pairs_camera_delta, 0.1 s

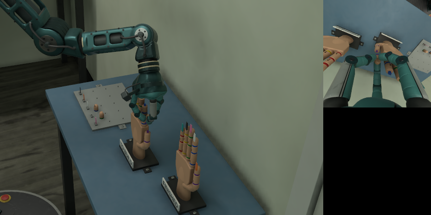R -40 32 1478, -5 81 58, -28 -57 77, 8, tips 0 -11 149, 11 6 150, -11 7 150. Base. Camera 1088, 5 -81 -58

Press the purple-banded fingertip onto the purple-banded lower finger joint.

position x=-1 y=+13 z=+9 rotation rx=-0.1 ry=+0.1 rz=-0.2 grip=+38 thumb thumb_x=+0 thumb_y=+34 thumb_z=-28 index index_x=-43 index_y=-23 index_z=-47 middle middle_x=+43 middle_y=-24 middle_z=-51 | base forward=+0 left=+0 turn_left=+0.0
